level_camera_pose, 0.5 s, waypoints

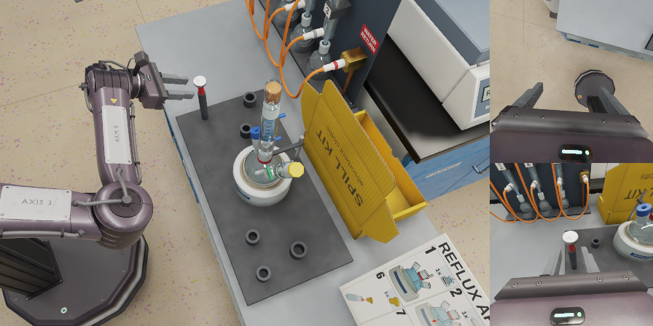R -139 770 602, 80 50 33, 37 0 -93, 38. L -441 665 853, 0 100 0, 50 0 -87, 110. Camera 938, 1 89 45, 100 -1 0
R465692401580550533537500407038 L390666463500600500550500413110

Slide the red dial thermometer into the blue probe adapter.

R474697404580550533538500407038
